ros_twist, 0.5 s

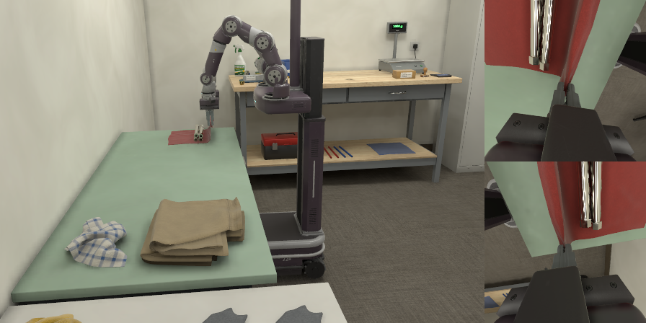R 386 -113 253, 1 0 -100, 100 4 1, 3. L 383 117 250, -1 1 -100, -100 -4 1, 8. Base. Camera 301 2228 759, -3 -95 -32, -100 4 -2

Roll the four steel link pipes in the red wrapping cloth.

right_twist: {linear: {x: 0.063, y: 0.002, z: 0.023}, angular: {x: -0.01, y: -0.01, z: 0.00}}
right_gripper: {position: 0.001}
left_twist: {linear: {x: 0.063, y: 0.002, z: 0.020}, angular: {x: 0.00, y: 0.00, z: 0.00}}
left_gripper: {position: 0.008}
cmd_vel: {linear: {x: 0.000, y: 0.000}, angular: {z: 0.000}}
